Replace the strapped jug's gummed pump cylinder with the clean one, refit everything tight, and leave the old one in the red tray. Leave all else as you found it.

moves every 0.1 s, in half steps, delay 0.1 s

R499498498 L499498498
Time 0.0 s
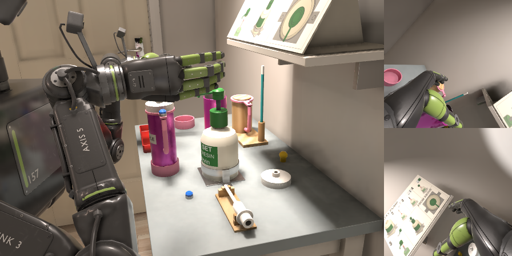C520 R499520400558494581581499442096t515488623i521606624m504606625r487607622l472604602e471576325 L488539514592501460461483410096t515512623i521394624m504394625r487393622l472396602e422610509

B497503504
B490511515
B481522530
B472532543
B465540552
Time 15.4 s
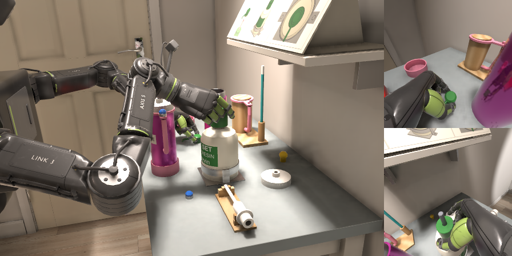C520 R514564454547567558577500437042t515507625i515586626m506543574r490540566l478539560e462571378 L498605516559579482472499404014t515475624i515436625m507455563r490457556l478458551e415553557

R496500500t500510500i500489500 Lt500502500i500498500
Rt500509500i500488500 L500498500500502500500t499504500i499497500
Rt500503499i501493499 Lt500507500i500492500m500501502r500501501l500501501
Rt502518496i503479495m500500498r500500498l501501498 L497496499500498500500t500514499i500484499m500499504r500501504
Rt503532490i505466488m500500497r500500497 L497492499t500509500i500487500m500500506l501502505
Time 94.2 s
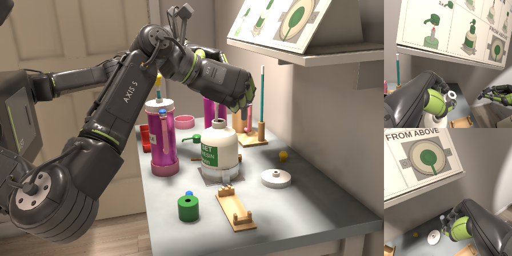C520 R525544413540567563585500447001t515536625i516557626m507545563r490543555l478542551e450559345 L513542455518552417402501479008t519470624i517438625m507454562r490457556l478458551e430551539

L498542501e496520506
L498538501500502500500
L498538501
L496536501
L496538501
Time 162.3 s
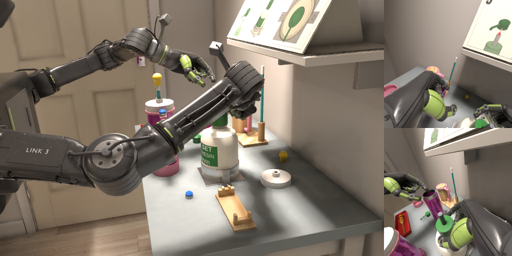C520 R516563454449567554572500569035t515512624i515582625m506544574r490540566l479539559e463561377 L508548482561567457442500419024t515480624i515425625m506457574r490460566l479461560e424535545

R497498499500502500500t500502500i500497500
R497498499500506500500t501515499i501486499m500500499r500500498l500500499
R497498499500514500500t500504500i500495500m500500501r500499500l500500501
R495498498498524501500t500501500i500499500
R494498496498544501500t501515497i501486497m500500499r500500499l500500499
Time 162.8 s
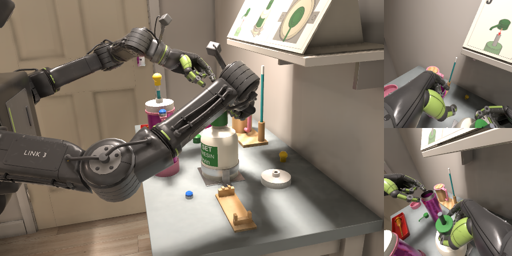C520 R516563454454567558579500562028t514516624i515576625m506544574r490540566l479539560e462563372 L508548482561567457442500419024t515480624i515425625m506457574r490460566l479461560e424535545

R492500495498564501500t503530492i503471492m500500497r500500497l500500497
R487500494500572500500t504540487i505464487l501500497
R486500497500576500500m500500497r500500497l501501497e481512456
R487500499500578500500t504540486i506463486m500500497r500500497e493510488
R485502501500580500500m500500497l500500498e505508518
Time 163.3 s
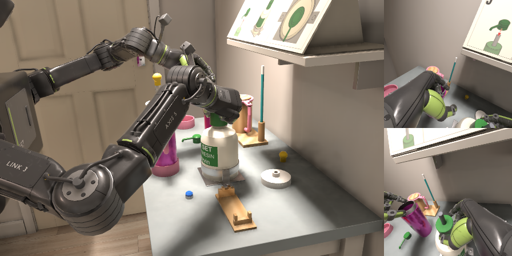C520 R515564454493567574600500509025t515519624i514574625m506544571r490540562l479540556e457566358 L508548482561567457442500419024t515480624i515425625m506457574r490460566l479461560e424535545

R487502505498590501500t504538487i505464487m500500497r500500497l500500498e519496550
R488498509500598500500e531484585
R490494508499578498500m500500497r500501497l500501498e527478582
R496494506499546498500t503537488m500500497l500501498e517478556
R500496504499520498500t504535488i501465487m500500497l500501498
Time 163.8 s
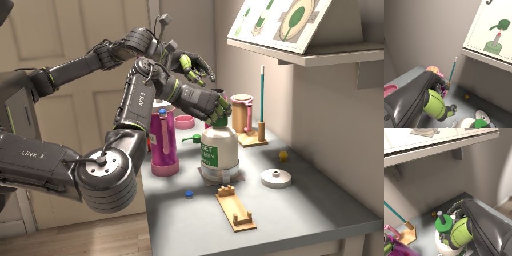C520 R514564454544567560580501440025t515519624i519574625m506544566r490540558l479541553e461565370 L508548482561567457442500419024t515480624i515425625m506457574r490460566l479461560e424535545

Rt504535489m500501498r500501499
Rt504534489i501466488m500501498l500501499
Rt505534489r499501499
R498498501500500500500r499501499
hold
